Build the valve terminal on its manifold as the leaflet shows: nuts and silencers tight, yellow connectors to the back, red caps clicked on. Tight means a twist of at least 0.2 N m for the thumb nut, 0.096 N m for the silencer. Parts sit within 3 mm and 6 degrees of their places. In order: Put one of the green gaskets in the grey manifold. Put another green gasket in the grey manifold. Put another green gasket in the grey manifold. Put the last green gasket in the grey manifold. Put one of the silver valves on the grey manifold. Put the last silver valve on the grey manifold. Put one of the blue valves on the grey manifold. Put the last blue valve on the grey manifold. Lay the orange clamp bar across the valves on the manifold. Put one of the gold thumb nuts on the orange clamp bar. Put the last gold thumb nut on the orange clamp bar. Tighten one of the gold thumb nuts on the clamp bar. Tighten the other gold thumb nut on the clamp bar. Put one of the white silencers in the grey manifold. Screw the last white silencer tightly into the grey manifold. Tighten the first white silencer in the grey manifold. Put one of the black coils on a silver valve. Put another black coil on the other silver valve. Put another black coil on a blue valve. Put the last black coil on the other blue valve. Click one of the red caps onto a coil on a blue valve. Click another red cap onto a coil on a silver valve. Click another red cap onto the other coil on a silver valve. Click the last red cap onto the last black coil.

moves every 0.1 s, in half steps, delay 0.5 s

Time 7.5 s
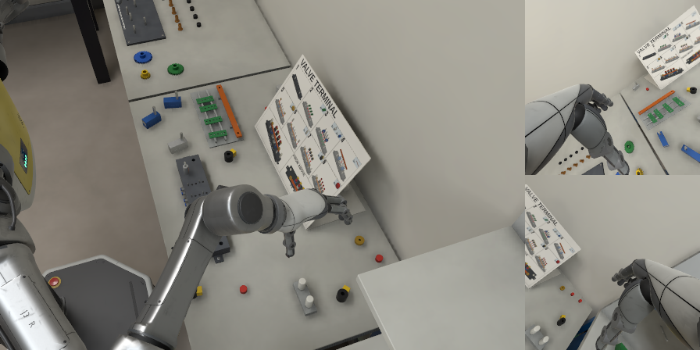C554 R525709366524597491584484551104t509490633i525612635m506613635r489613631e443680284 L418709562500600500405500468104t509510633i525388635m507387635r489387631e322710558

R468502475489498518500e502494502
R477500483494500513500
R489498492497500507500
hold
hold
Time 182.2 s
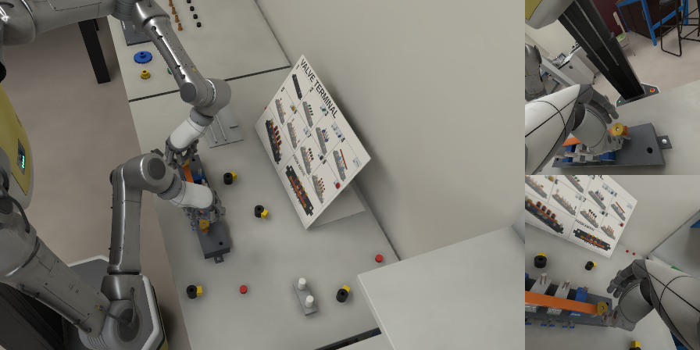C554 R466774421501600500600499497036t514525634i525577635m507577635r489544571e426757341 L449780473500600500579500562031t515473634i526426635m507426635r489457571e414691538

hold
hold
hold
R502486498t501503500i500498500m500498500 L498490500t500502500i500497500m500497500
R509474495t500502500i500499500m500499500 L498478502500498500500
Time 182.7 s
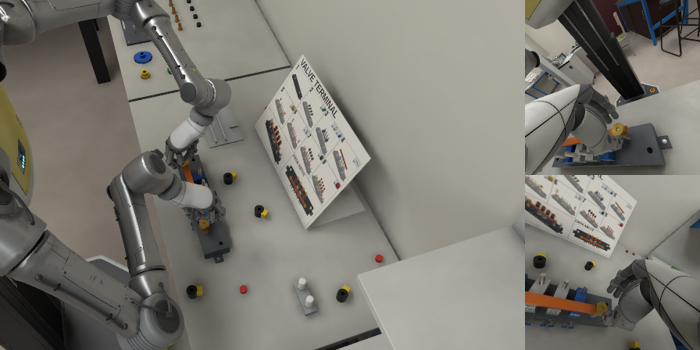C554 R466774421501600500600499497036t514525634i525577635m507577635r489544571e449737335 L449780473500600500579500562031t515473634i526426635m507426635r489457571e414691538

R529470481500502500500t501511498i500495499m500495499r500500499 L500464514500490500500m500498500
R551474466500504500500t500502500i500499500m500498500r500500501 L502456528500480500500
R575482452500506500500t500503500i500499500m500498500r500500501 L506452554500462500500
R588492444500508500500t500510497i500494499m500495498r500500498e512456446 L510454577500446500500e439460560
R592502441500508500500t500498500i500498500m500499500r500500499e510454446 L511462595500436500500e427460562
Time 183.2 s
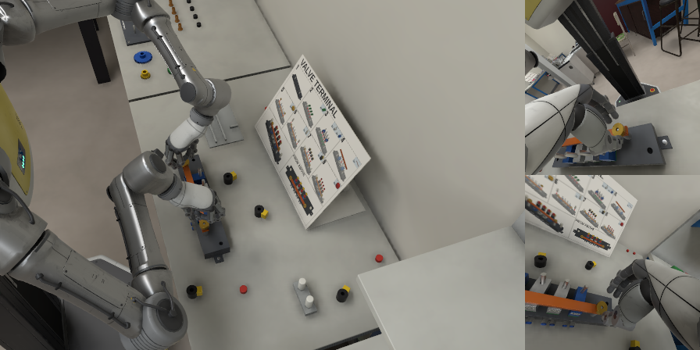C554 R467773421500600500600500497033t515526634i525576635m507575635r489544571e450736334 L449779473500600500578500562034t515474634i526424635m507424635r489457571e414690539

R592508441500508500500m500501501e505460453 L512470599500434500500e424468556
R594512441500508498500r500500501e502466459 L512478601500432500500e423474551
R594514441500508498500r500500501 L512484601500432500500e426478542
R594520439500508498500 L512492601500430500500e429482535
R592524439502508498500 L511500597500434498500e436486528
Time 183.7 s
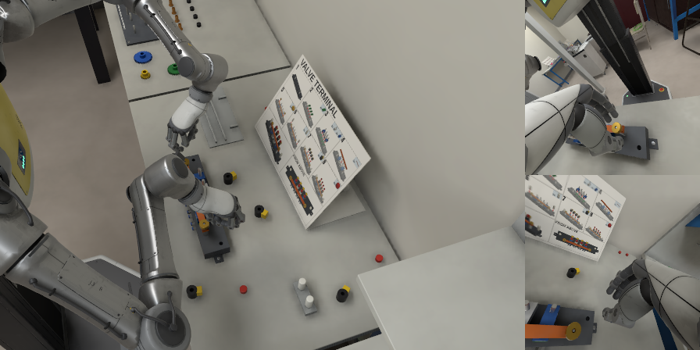C554 R484768410499600500600501492017t516536633i525570635m507570634r489544570e453727323 L451768486501600501555499583036t514475634i526423635m507423635r489457571e400681552

R590528441502506498500 L509512584500444498500e452492520
R586534444502506498500 L506522564500456500500
R575540452500506498500 L504524536500474500500
R559540462500506498500e502500514 L502518516502488498500
R533536477 L498512502502496498500
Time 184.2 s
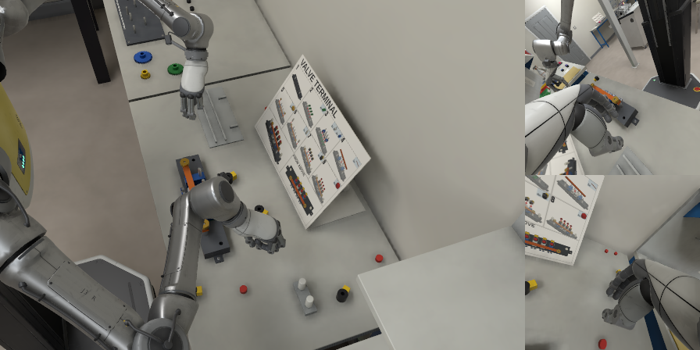C554 R509773395499600499599501485027t515529634i525572635m507572635r489544571e454719314 L454764513500600501496499600036t514475634i526423635m507423635r489457571e381674562

R513526490
R499516496 L496500499
R498504500
hold
R498500500
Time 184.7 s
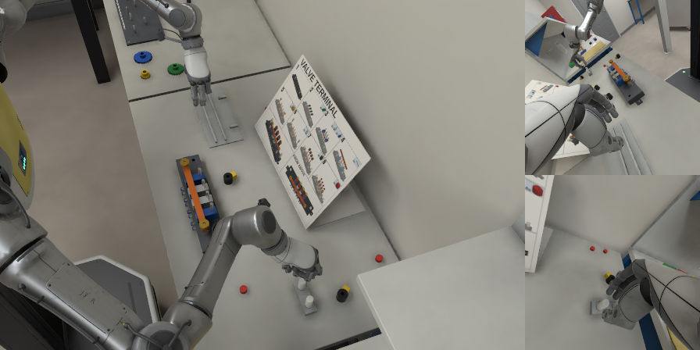C554 R528781384499600500598501480027t515529634i525572635m507572635r489544571e455719314 L455769525500600500469500595036t514475634i526423635m507423635r489457571e376675564

hold
R498508498
R500516498
R500524500
R498526500
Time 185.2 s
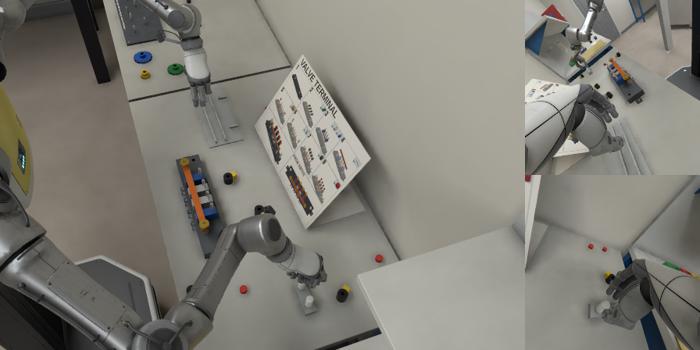C554 R530785383500600500598500480027t515529634i525572635m507572635r489544571e454720315 L455770525500600501468500595036t514475634i526423635m507423635r489457571e376675564

R498522498
R498514498
R498506498
hold
hold
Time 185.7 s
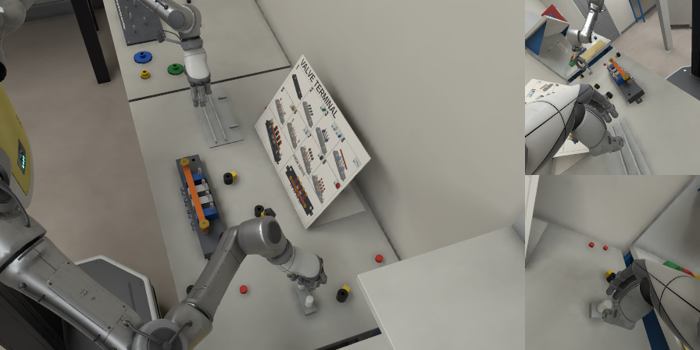C554 R530788383500600500598500480027t515529634i525572635m507572635r489544571e454721316 L455770525500600501469499595036t514475634i526423635m507423635r489457571e376675564

R498498500
Rt500502500i500499500m500498500
Rt501505500i500496500m500495500
Rm500495500
Rt501504500i500496500m500494500
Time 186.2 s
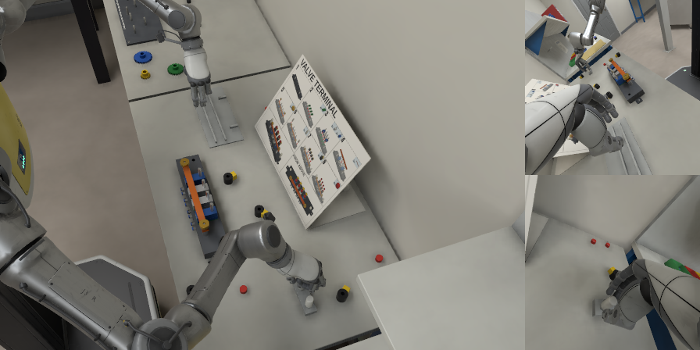C554 R530792383500600500598500480027t515529634i525572635m507572635r489544571e453723317 L455770525500600501469500595036t514475634i526423635m507423635r489457571e376675564

Rt500503500i500496500m500494500
Rt500503500i500496500m500494499
Rt500499500i500495500m500500499
Ri500495500
Ri500495500
Rt500502500i500499500m500499500
Rt501508498i500499499m500497499r500500499
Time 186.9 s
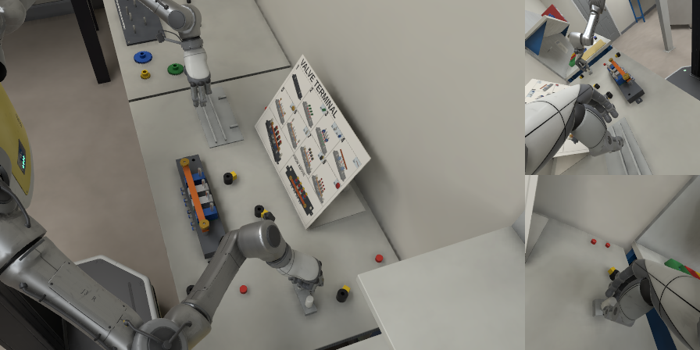C554 R530792383500600500598500480015t516534634i525566635m507565636r489544571e453723317 L455770525500600501469500595036t514475634i526423635m507423635r489457571e376675564

Rt501509498i499498499m500496499r500500497
Rt501508498
Rt501508498i499495498m499495498r500500497
R498494498t501510498i499494498r500500497
R498490498t501510498r500500497
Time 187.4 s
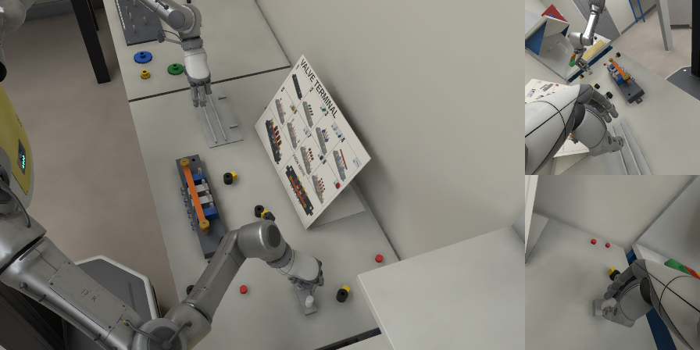C554 R530792383500600500598500480014t516533634i526561636m507565635r489544571e453723317 L455770525500600501469500595036t514475634i526423635m507423635r489457571e376675564

R498488498t501511497m500494498r500501497
R498486500t501511497i499494498r500501497
R500486498t501511497r500501497
R500490498t500511496r500501497
R498494498t500511496m500493497
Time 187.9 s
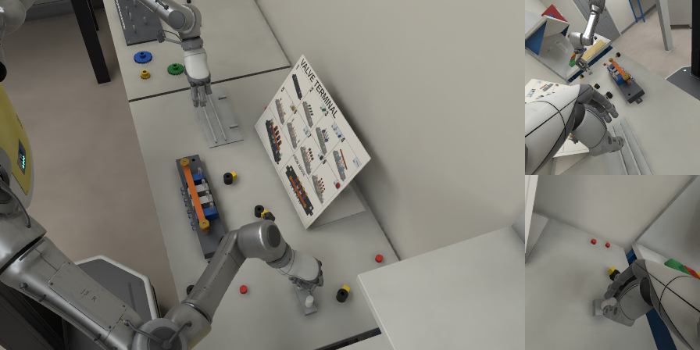C554 R530792383500600500598500480011t516535634i525561635m506564635r489544567e453723317 L455770525500600501469500595036t514475634i526423635m507423635r489457571e376675564

R498496498t500512497i499493498r500501498
Rt500512497r500501499
Rt500512497
Rt500513496
R498496500t500513496
